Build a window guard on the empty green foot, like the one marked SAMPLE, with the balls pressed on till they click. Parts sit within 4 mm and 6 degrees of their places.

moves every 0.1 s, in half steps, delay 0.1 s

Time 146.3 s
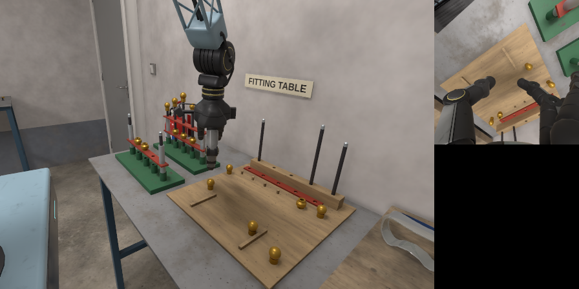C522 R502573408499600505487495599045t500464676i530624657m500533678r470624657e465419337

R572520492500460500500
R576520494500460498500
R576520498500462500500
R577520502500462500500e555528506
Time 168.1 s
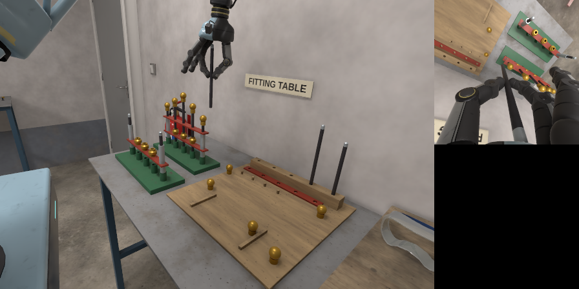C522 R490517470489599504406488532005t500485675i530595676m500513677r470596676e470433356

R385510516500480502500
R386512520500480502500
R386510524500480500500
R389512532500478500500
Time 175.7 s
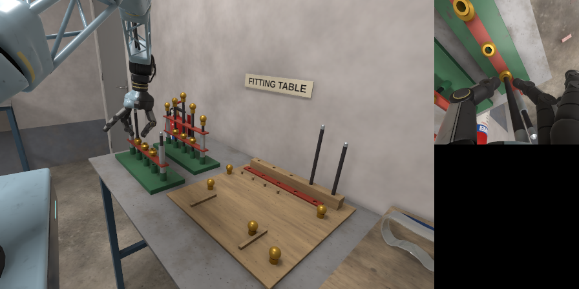C522 R419581485487599498402487486025t500475675i530620661m500523678r470622660e451459386

hold
R500476498
R500450498
R500416500r500501500
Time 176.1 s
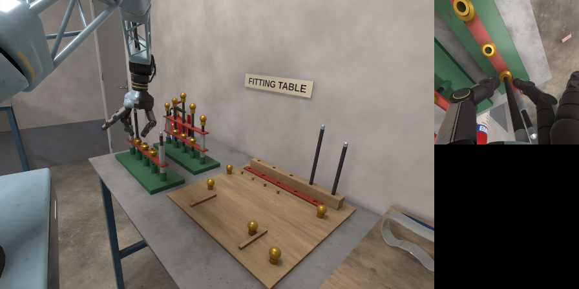C522 R419578485487599498402487486025t500475675i530624657m500523678r470624657e451456385

R500398500
R500386500
R502382498
R515384494498502500500
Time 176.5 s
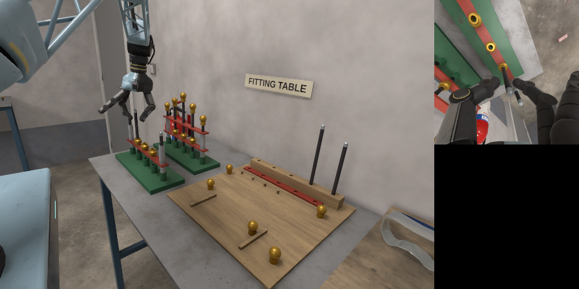C522 R419561485487599499402487486025t500475675i530624657m500523678r470625657e450450380

R535398486498506500500
R566428475500510500500
R592460462500514500500
R608486456498518500500
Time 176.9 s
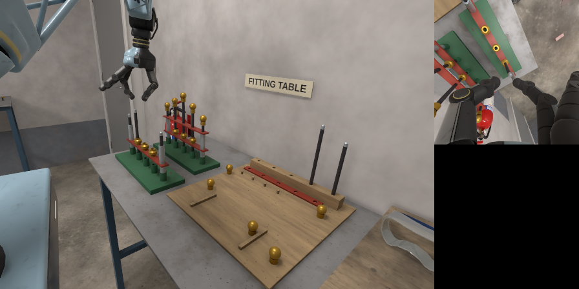C522 R426540483487599499401487490025t500475675i530624657m500523678r470625657e452442373

R612498456498518500500
R612502456498518500500
R612502456500518500500
R612502458500518500500e530478463
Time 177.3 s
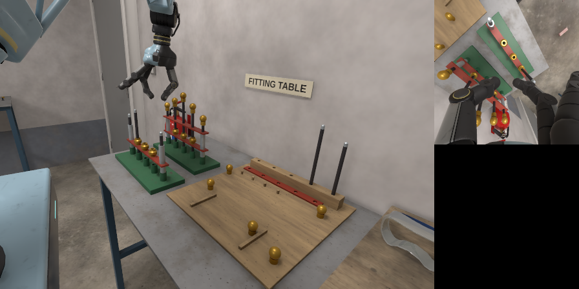C522 R448539474487599500401487502025t500475675i530624657m500523678r470625657e461435363

R610502456500516500500
R610500458500516498500
R612502456498518498500
R612502456498518500500
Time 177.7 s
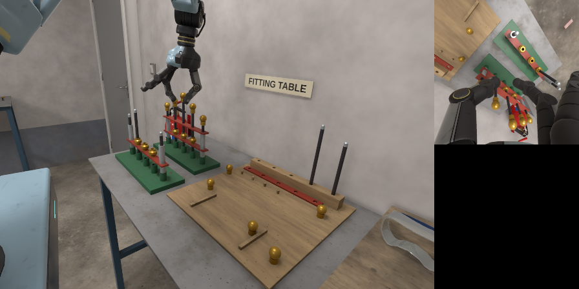C522 R470539465487599502402487514025t500475675i530624657m500523678r470625657e468431355

R610502456500518500500
R612502456500518500500
R610500456500518498500
R610502458500518498500
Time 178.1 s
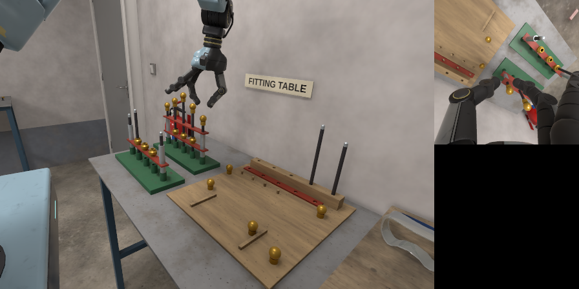C522 R493539456487599504405487527025t500475675i530624657m500523678r470625657e475430349

R610502458500516500500
R612502456500516500500
R612502458500518500500
R610502456500518498500
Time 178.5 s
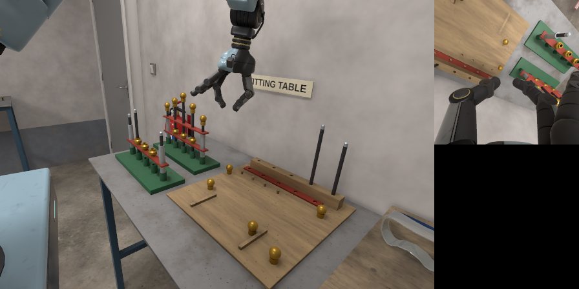C522 R518540447488599505409487539025t500475675i530624657m500523678r470625657e485430343

R610502456500518498500
R612500456500518500500
R610500458498518500500
R612502456498518500500
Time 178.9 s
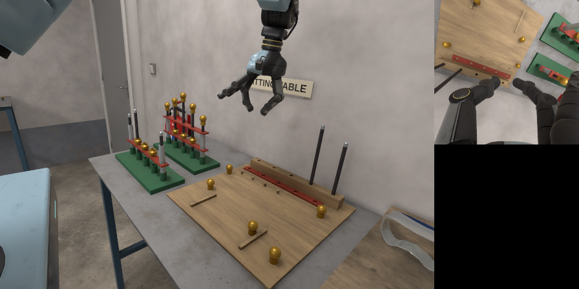C522 R541540438488599507415487551025t500475675i530624657m500523678r470625657e493433340

R610504456500518498500
R612502456500518498500
R612502456500516498500e540526496
R610502458500516500500e540530496
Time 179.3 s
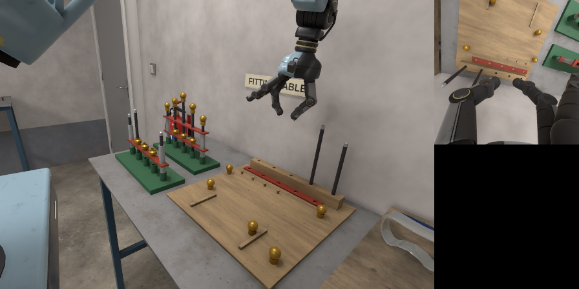C522 R560540430489599507421487560025t500475675i530624657m500523678r470625657e499437338

R608502458500518500500
R610502458500518498500
R610506456500518498500
R600522461500516498500
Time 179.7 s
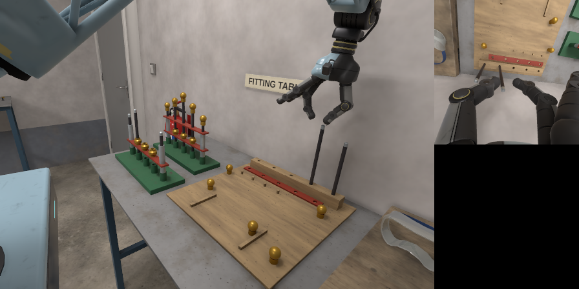C522 R586541420491599509430487570025t500475675i530624657m500523678r470625657e511447337

R587540466500514498500
R554550480
R525548489500504500500
R504528496
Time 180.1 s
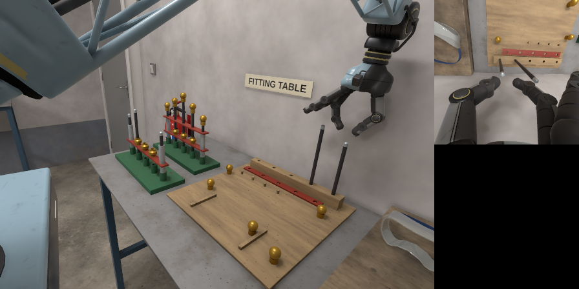C522 R600548415491599509435488575025t500475675i530624657m500523678r470625657e518454337

hold
R500500500502500498500
hold
hold
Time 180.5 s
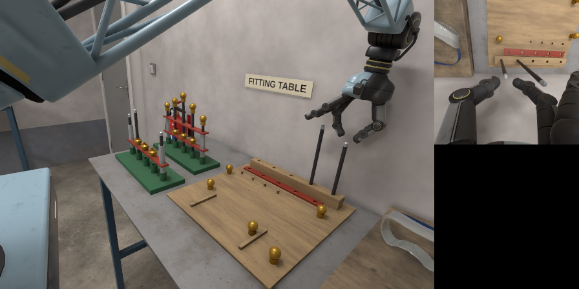C522 R601551414492599509436487576025t500475675i530624657m500523678r470625657e519455337

hold
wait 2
R500520500
R500542502
R498564502
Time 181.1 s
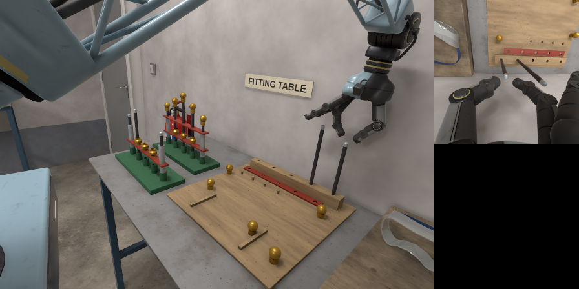C522 R601553414492599510436487576025t500475675i530624657m500523678r470625657e520456337

R498570500
R498572500
R500570500
R500570498
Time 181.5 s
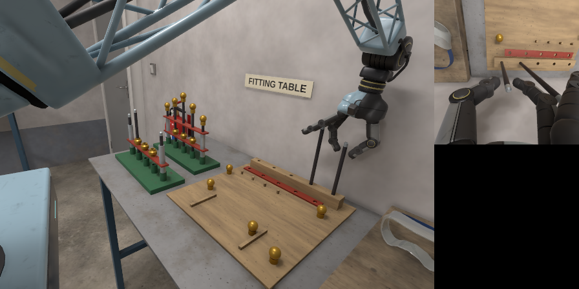C522 R601566415492599510436487576025t500475675i530624657m500523678r470625657e522460338

R500566498
R500556500
R500546500
R500526500
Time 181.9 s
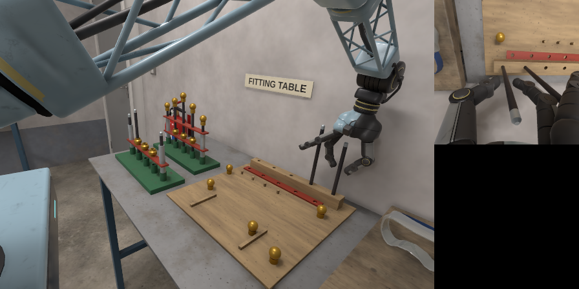C522 R601579414492599510436487576025t500475675i530624657m500523678r470625657e524465340

hold
hold
hold
hold
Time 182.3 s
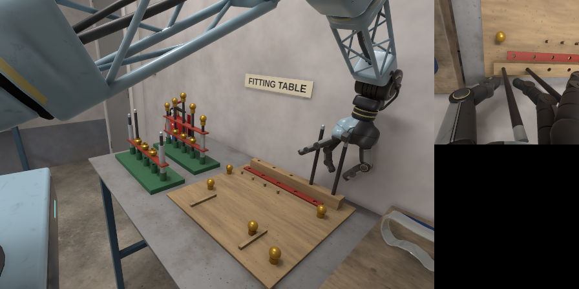C522 R601583415492599510436487576025t500475675i530624657m500523678r470625657e525466340

R500500500
hold
hold
R500502500
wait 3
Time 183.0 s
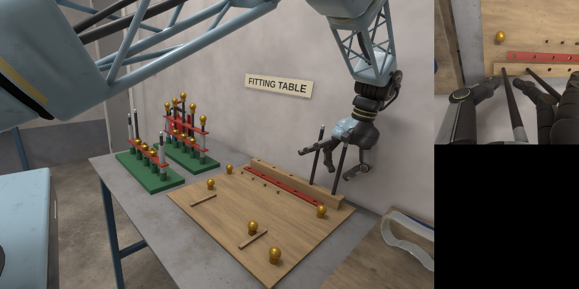C522 R601583415492599510436487576025t500475675i530624657m500523678r470625657e525467340

Rt500501500m500499500
Rt500504500m500496500
hold
Rt500504500m500496500
Rt500504500m500496500
Rt500504500m500496500
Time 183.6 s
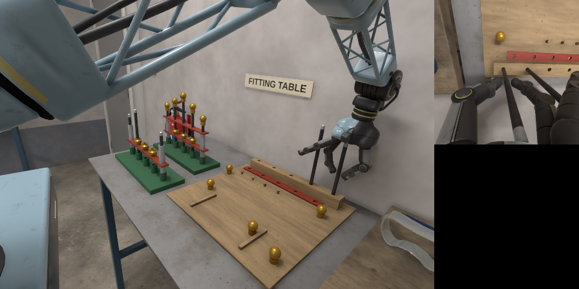C522 R601583415492599510436487576016t500479675i530624657m500518678r470625657e525467340

Rt500504500m500496500
Rt500504500m500496500
Rt500504500m500496500
Rt500504498m500493497
Rt500513494i500497503m500477489r500496503
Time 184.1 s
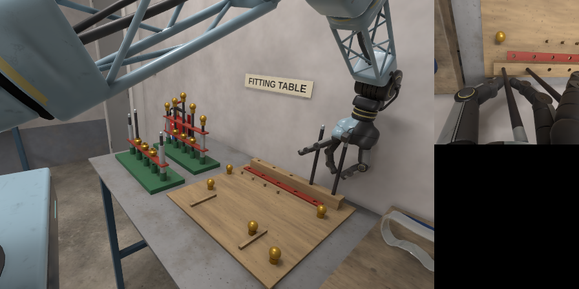C522 R601583415492599510436487576009t500483676i530624657m500515678r470625657e525466340

Rt500523488i500493506m500464479r500493506
Rt500525487i500491507m500462477r500490508
R500498500t500526487i500492506m500462477r500493505
Rt500525487i500492506r500495504
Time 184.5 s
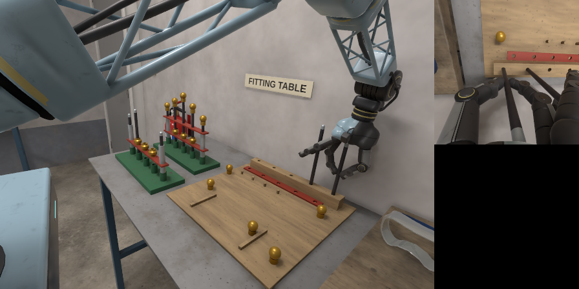C522 R601583415492599510436487576005t500484675i530616664m500513677r470613667e525467340

Ri500492505r500498501
Ri500492505
Ri500492505r500499500
Ri500492505r500495503
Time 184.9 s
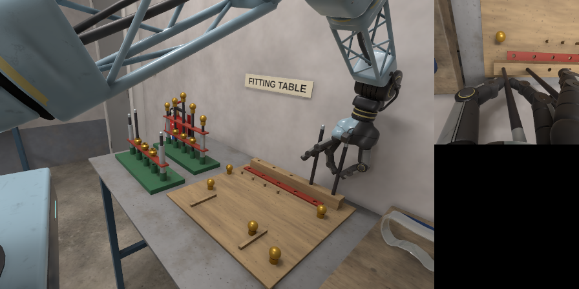C522 R601583415492599510436487576005t500485675i530608670m500513677r470608670e525467340

Ri500493504r500494504
Rr500494503
hold
Ri500498501
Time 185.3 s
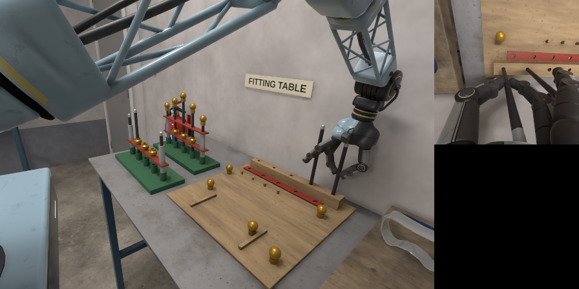C522 R601583415492599510436487576005t500485675i530599675m500513677r470601674e525467340

R500496500i500498501r500496502
hold
hold
hold
R500476498
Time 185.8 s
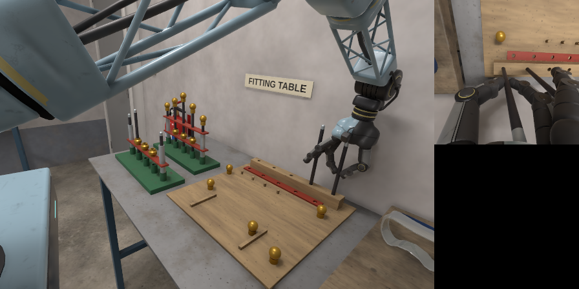C522 R601583415492599510436487576005t500485675i530598675m500513677r470597676e525467340

R500450498
R500416500
R500398500
R500384500
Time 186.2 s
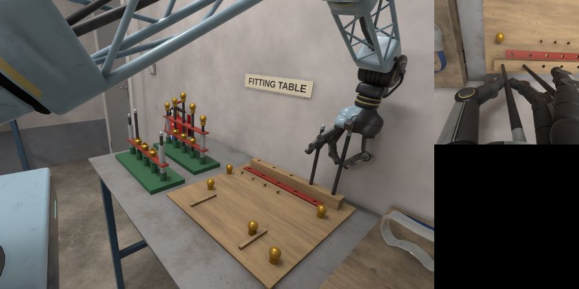C522 R601571415492599510436487576005t500485675i530598675m500513677r470597676e523463339

R494382501
R475392509498498500500
R450408518498494500500
R420442527498492502500e446446504
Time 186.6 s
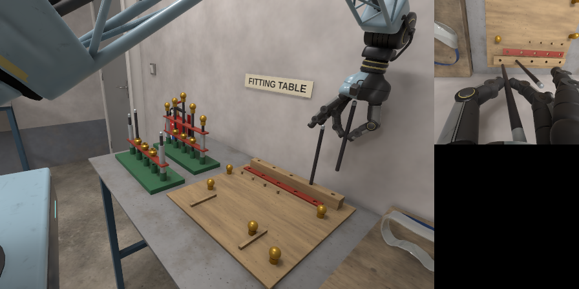C522 R598549416492599510435488575005t500485675i530598675m500513677r470597676e518454337

R399474529500490502500
R389496532500488500500
R387500534500488500500
R387502532498488500500
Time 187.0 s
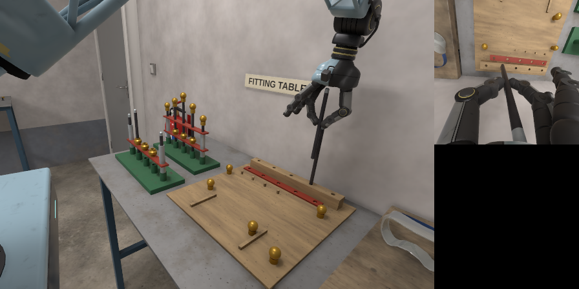C522 R575544423492599509429488569005t500485675i530598675m500513677r470597676e504440337

R387504532498488502500
R389502534500488502500
R389500534500488502500
R387502534500488500500
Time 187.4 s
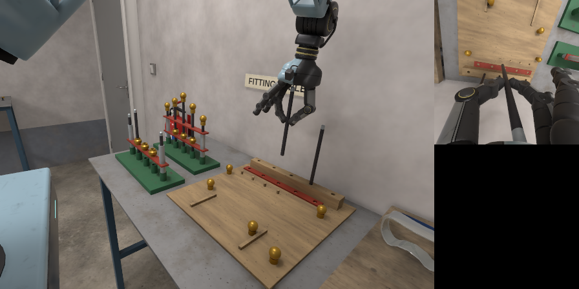C522 R555545429491599508424488564005t500485675i530598675m500513677r470597676e497435337

R387502532500488500500
R387502532500488502500
R389500532500488502500
R389504534500488502500
